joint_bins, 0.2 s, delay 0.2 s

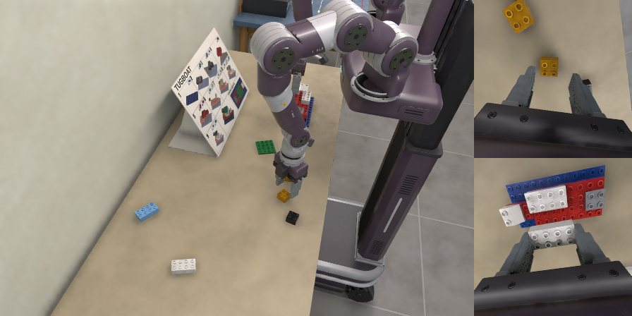R joints -4 40 42 112 0 -14 2, 294 -173 108, 0 0 -100, -4 100 0, 62. L joints 34 61 27 117 0 -25 20, 238 308 60, -1 -1 -100, -80 60 0, 53. Torso joints 832. Base. Camera 196 1093 954, 18 -68 -71, -96 -27 2

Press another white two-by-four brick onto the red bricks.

128 130 127 128 128 128 129 140 128 128 128 128 128 128 128 145 128 128 128 128
